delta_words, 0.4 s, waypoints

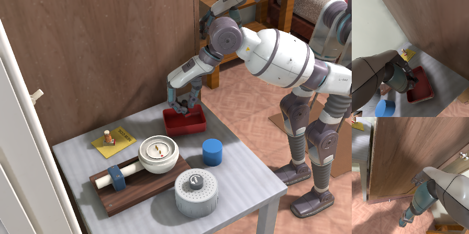R 131 775 1341, 0 100 1, -99 0 13, 119, tips 21 -14 152, 30 130 154, 6 130 155. L -18 772 938, 0 100 0, 96 0 27, 8, tips 22 -42 153, 30 -74 154, 5 -67 154. Base. Camera 1659, -4 66 75, 100 6 0

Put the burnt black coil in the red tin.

R right 0t500500500i500500500 L left 6 down 30 near 1 close 8t502488496i500510497m500502499 B500500500
